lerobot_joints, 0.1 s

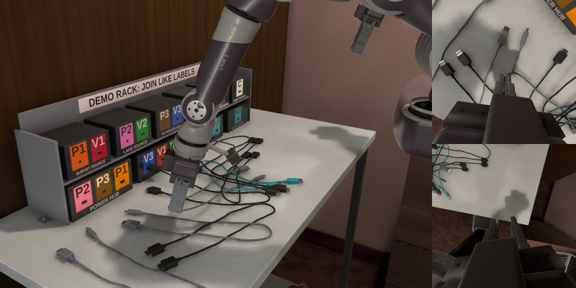R joints 32 -8 18 128 25 35 -72, 332 -297 294, 27 11 -96, 34 -94 -1, 30. L joints 23 49 24 84 -5 10 10, 500 376 47, 22 11 -97, 48 -88 1, 3. Torso joints 839. Base. Camera 38 977 490, 48 -79 -38, -85 -52 1
{"right_j1.pos": 32.4, "right_j2.pos": -8.1, "right_j3.pos": 18.1, "right_j4.pos": 127.5, "right_j5.pos": 24.7, "right_j6.pos": 34.6, "right_j7.pos": -71.9, "right_grip.pos": 32, "left_j1.pos": 22.6, "left_j2.pos": 48.5, "left_j3.pos": 23.8, "left_j4.pos": 83.5, "left_j5.pos": -4.6, "left_j6.pos": 10.2, "left_j7.pos": 10.5, "left_grip.pos": 3, "t1.pos": 839.2, "forward.pos": 0.0, "left.pos": 0.0, "turn_left.pos": 0.0}

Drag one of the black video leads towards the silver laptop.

{"right_j1.pos": 32.4, "right_j2.pos": -8.0, "right_j3.pos": 18.1, "right_j4.pos": 127.5, "right_j5.pos": 24.6, "right_j6.pos": 34.6, "right_j7.pos": -71.9, "right_grip.pos": 32, "left_j1.pos": 24.3, "left_j2.pos": 52.5, "left_j3.pos": 23.6, "left_j4.pos": 80.0, "left_j5.pos": -5.8, "left_j6.pos": 10.1, "left_j7.pos": 10.4, "left_grip.pos": 0, "t1.pos": 839.2, "forward.pos": -0.1, "left.pos": 0.0, "turn_left.pos": 0.0}
